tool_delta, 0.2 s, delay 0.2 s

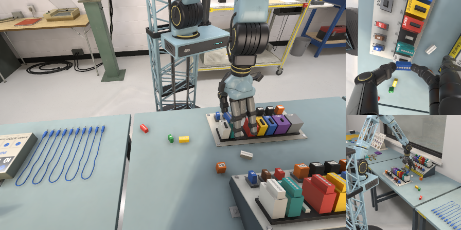R 201 451 486, 0 100 -1, 32 -1 -95, 35, tips 0 -30 175, 30 106 172, 0 28 177, -30 98 175. Camera 585, -2 68 73, 100 3 0

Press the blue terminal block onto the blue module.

R611529491500499517485t500527489i500502498m500458480r500497501
